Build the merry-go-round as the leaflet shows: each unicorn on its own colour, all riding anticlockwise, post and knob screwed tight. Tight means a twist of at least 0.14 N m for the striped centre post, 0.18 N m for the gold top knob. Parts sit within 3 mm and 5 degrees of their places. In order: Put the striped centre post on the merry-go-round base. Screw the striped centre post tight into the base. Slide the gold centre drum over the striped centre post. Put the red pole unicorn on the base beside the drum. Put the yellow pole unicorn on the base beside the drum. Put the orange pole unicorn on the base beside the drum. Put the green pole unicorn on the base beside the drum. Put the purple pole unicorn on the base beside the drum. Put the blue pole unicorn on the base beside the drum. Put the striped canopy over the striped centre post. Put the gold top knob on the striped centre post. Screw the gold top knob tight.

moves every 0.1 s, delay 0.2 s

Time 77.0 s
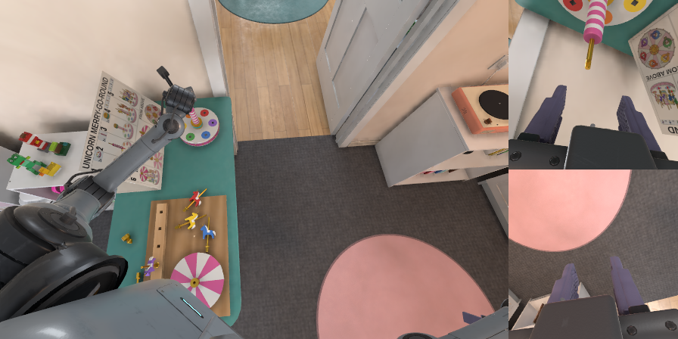C569 R669692205507600503401506514042e584630200 L426651391469569566409500458065e390632285 E535569

L496481503
hold
hold
hold
L500500500 B500500502
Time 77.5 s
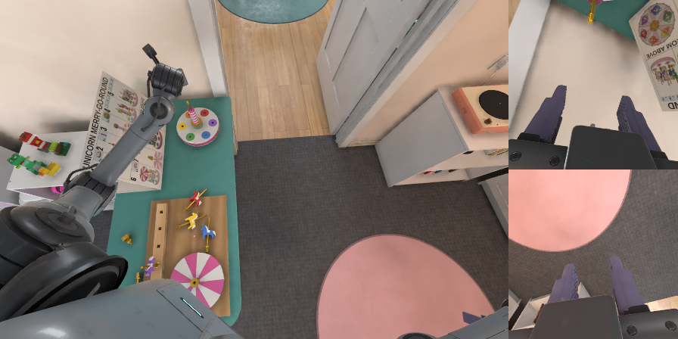C569 R669692205507600503401506514042e584630200 L425644392469569565409500458065e391632287 E535569

B500500508
B500500516
B500500525
B500500534
B500500541
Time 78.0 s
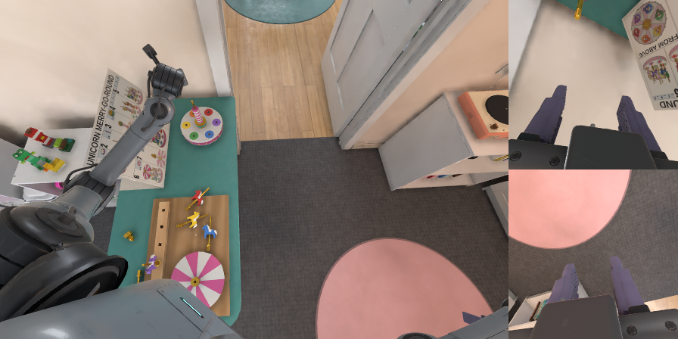C569 R670692205507600503401506514042e584630200 L425644392469569566409500458065e391631287 E535569

B500500548
B500500555
B500500562
B500500567
B500500571
